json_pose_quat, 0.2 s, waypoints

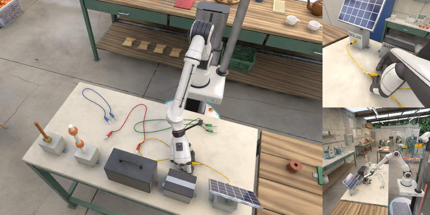R 679 82 860, -4 42 -91, 100 9 0, 11, tips 24 44 154, 24 91 157, 9 61 105, -14 57 94, -30 55 85. Base. Camera 1211 27 1985, -60 -14 -79, -26 96 3
{"arm": {"position": [0.679, 0.082, 0.860], "rotation": [0.160, -0.658, -0.722, -0.144], "gripper": 0.011, "thumb": [0.024, 0.044, 0.154], "index": [0.024, 0.091, 0.157], "middle": [0.009, 0.061, 0.105], "ring": [-0.014, 0.057, 0.094], "little": [-0.030, 0.055, 0.085]}, "base": [0.000, 0.000, 0.000]}

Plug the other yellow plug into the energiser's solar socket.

{"arm": {"position": [0.679, 0.083, 0.857], "rotation": [0.160, -0.658, -0.722, -0.146], "gripper": 0.008, "thumb": [0.024, 0.046, 0.155], "index": [0.025, 0.086, 0.157], "middle": [0.009, 0.062, 0.106], "ring": [-0.014, 0.058, 0.094]}}
